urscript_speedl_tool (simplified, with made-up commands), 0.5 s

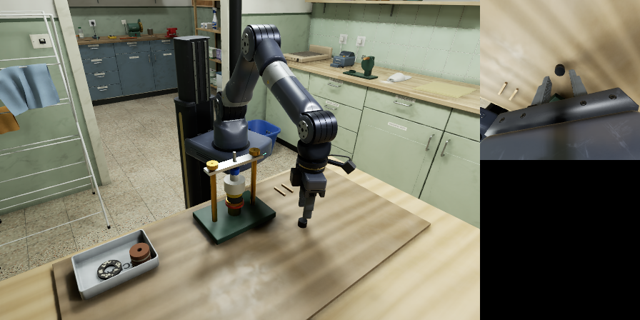R 172 470 600, 0 100 0, 4 0 -100, 38. Base. Camera 1360, 0 48 88, 100 -1 0

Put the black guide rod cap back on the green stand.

speedl(in_tool([0.000, -0.002, 0.021, 0.00, 0.00, -0.02]), a=5)
rq_move(167)
set_base([0.000, 0.000, 0.000])
